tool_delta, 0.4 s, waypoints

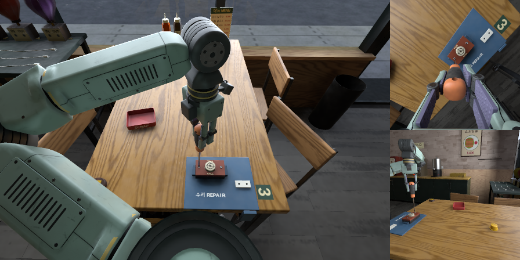R 16 389 307, 0 100 0, 60 0 -80, 31. Base. Head 0 50. Camera 598, 0 77 64, 100 0 0

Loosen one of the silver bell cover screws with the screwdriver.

R499501500500500609491
